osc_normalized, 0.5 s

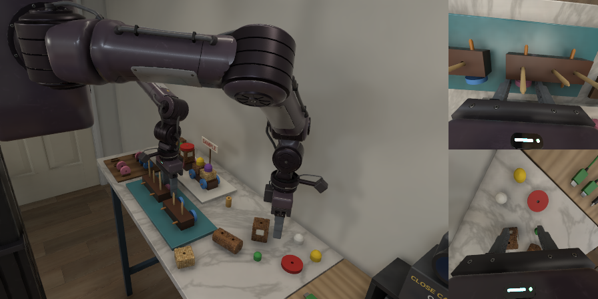R 500 -333 87, 0 0 -100, -73 -69 0, 57. L 367 51 33, 0 0 -100, 0 100 0, 49. Base. Camera 10 -756 604, 53 73 -43, 82 -57 4

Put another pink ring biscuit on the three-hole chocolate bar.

[0.000, 0.000, 0.000, 0.000, 0.000, 0.000, -0.05, 0.012, -0.001, 0.123, 0.000, 0.000, 0.000, 0.10, 0.000, 0.000, 0.000]
